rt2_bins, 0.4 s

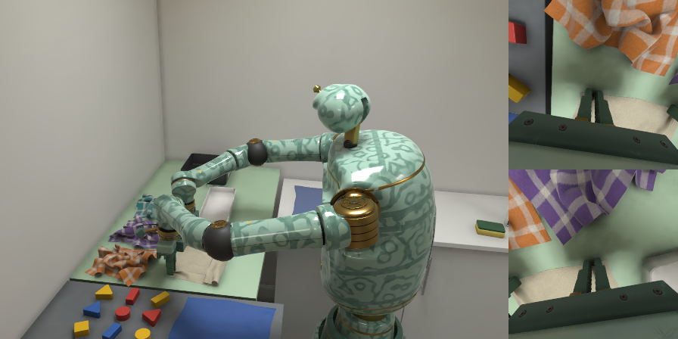R 611 -69 13, 0 0 -100, 1 -100 0, 8. L 607 94 13, 1 0 -100, 1 -100 0, 8. Base. Camera 208 1188 857, 13 -91 -40, -99 -15 3

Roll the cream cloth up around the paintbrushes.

0 128 132 128 128 128 128 236 128 124 128 128 128 128 252 128 128 128
